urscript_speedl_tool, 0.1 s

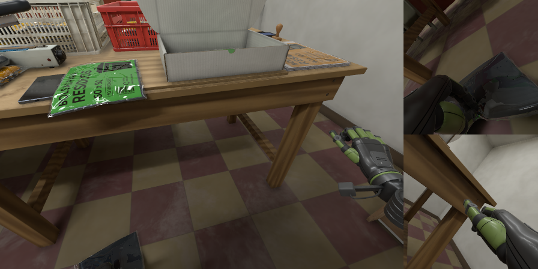R 425 379 375, 13 68 73, 11 -74 67, 0, tips 64 96 80, 23 80 105, 4 84 111, -13 78 106, -31 68 91. L -373 920 174, -4 100 5, 55 7 -83, 0, tips 15 -49 121, 22 -56 124, 7 -59 124, -10 -43 56, -22 -41 51. Base. Head 10 40. Camera 990, 0 64 77, 100 0 0

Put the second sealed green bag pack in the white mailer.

speedl(in_tool([0.000, 0.000, 0.000, 0.00, 0.00, 0.00]), a=5) # right
rq_move(255) # right
set_thumb([0.000, 0.000, 0.000]) # right
set_index([0.000, 0.000, 0.000]) # right
set_middle([0.000, 0.000, 0.000]) # right
set_ring([0.000, 0.000, 0.000]) # right
set_little([0.000, 0.000, 0.000]) # right
speedl(in_tool([-0.001, -0.009, -0.074, 0.00, 0.00, 0.00]), a=5) # left
rq_move(255) # left
set_thumb([0.000, 0.000, 0.000]) # left
set_index([0.000, 0.000, 0.000]) # left
set_middle([0.000, 0.000, 0.000]) # left
set_ring([0.000, 0.000, 0.000]) # left
set_little([0.000, 0.000, 0.000]) # left
set_base([0.000, 0.000, 0.00])
set_head([0.00, 0.00])
